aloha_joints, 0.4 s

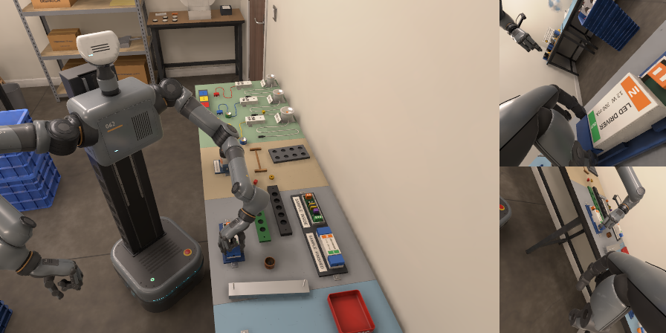R joints 64 119 -84 119 137 -40 -91, 441 -443 151, 31 -17 -93, 29 95 -8, 17, tips 17 23 123, 26 69 125, 6 44 75, -13 40 66. L joints 48 29 -41 72 91 -69 -92, 628 33 39, 31 -22 -92, 44 89 -7, 29, tips 13 -12 123, 26 -70 125, 6 -45 64, -14 -43 57. Torso joints 653. Base. Camera 1154 -431 1050, -52 55 -65, 72 69 0
[0.840, 0.510, -0.720, 1.260, 1.588, -1.201, -1.613, 0.30, 0.013, -0.012, 0.123, 0.026, -0.070, 0.125, 0.006, -0.045, 0.064, -0.014, -0.043, 0.057, 1.119, 2.084, -1.470, 2.069, 2.384, -0.690, -1.592, 0.18, 0.017, 0.023, 0.123, 0.026, 0.069, 0.125, 0.006, 0.044, 0.075, -0.013, 0.040, 0.066, 0.653, 0.000, 0.000, 0.000]

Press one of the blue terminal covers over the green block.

[0.847, 0.498, -0.720, 1.236, 1.583, -1.203, -1.618, 0.14, 0.020, -0.050, 0.113, 0.023, -0.035, 0.110, 0.006, -0.045, 0.063, -0.013, -0.042, 0.056, 1.119, 2.070, -1.467, 2.056, 2.379, -0.695, -1.584, 0.18, 0.017, 0.023, 0.123, 0.026, 0.069, 0.125, 0.006, 0.044, 0.075, -0.013, 0.040, 0.066, 0.652, 0.000, 0.000, 0.000]
